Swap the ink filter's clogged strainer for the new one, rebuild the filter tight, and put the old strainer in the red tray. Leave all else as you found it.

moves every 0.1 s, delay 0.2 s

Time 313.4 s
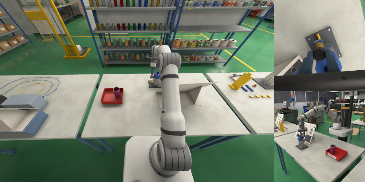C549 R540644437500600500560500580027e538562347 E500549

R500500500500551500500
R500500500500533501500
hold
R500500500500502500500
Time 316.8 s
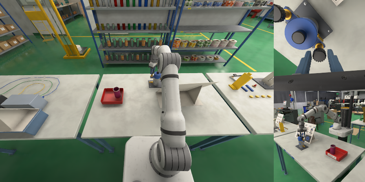C549 R540645437500600500467500406036e538562347 E500549

R500500500500444500500
R500499499501444500500
R500499499501444500500
R500499500500445500500
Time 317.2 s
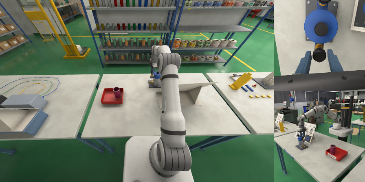C549 R540645437500600500547500412036e538562347 E500549

R500500500500445500500
R500500500500452500464
R500500500500490500500
R500500500500531500500
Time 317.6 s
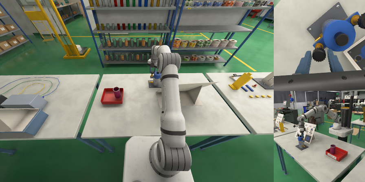C549 R540645437500600500592500461036e538563347 E500549

R500500500500552500500
R501500499500556500500
R501500499500556500500
R501500499500556500500
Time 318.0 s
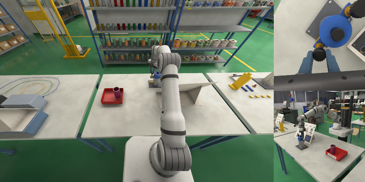C549 R540645437500600500544500410028e538562347 E500549

R501500499499556500500
R501500499499556500500
R501500499499555500500
R501500499499555500500
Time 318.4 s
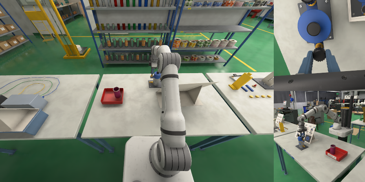C549 R540645437500600500464501407028e538562347 E500549

R501500499499556501500
R501500499499556501500
R501500499499556501500
R501500499499556501500
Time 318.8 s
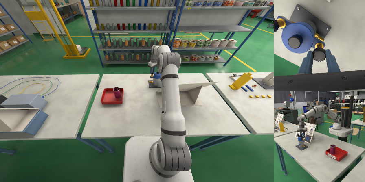C549 R540645437500600501407501463028e538562347 E500549

R501500499499556501500
R501500499499555501500
R501500499499555501500
R501500499499556501500
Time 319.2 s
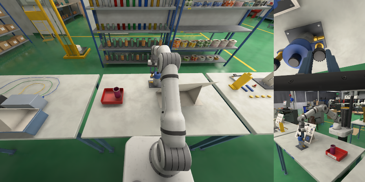C549 R540645437501600500410500543028e538562347 E500549

R501500499500556501500
R501500499500556501500
R501500499500556500500
R501500499500556500500
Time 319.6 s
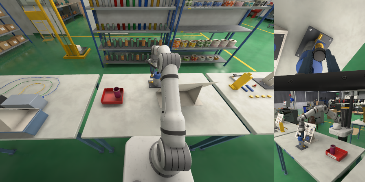C549 R540645437500600500461500592028e538563347 E500549

R501500499500556500500
R501500499500555500500
R501500499500555500500
R501500499500556500500
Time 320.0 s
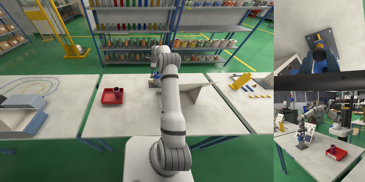C549 R540645437500600500542500591028e538563347 E500549

R501500499500556500500
R501500499500552501500
R501500499500533501500
hold
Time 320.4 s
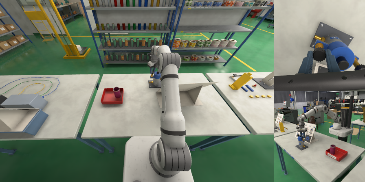C549 R540645437500600500594500533028e538562347 E500549

R501500499499502500500
hold
hold
R501500499500476500514
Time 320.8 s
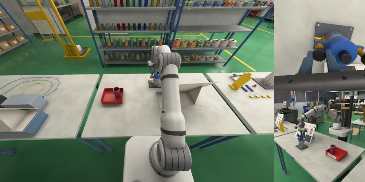C549 R540645437500600500598500522028e538562347 E500549

R501500499500453500508
R501500499500444500500
R500499500500444500500
R499499500500444500500
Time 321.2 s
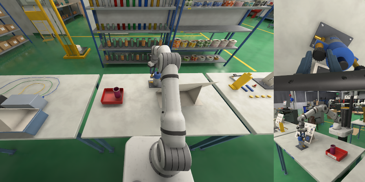C549 R540645437500600500572500569036e538562347 E500549

R500500500500444500500
R500500500500444500500
R500500500500445500500
R500500500500445500500
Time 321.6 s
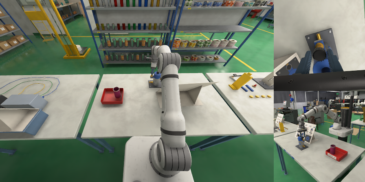C549 R540645437500600500498500600036e538563348 E500549

R500500500501444500500
R500499499501444500500
R500499499500445500500
R500500500500445500500
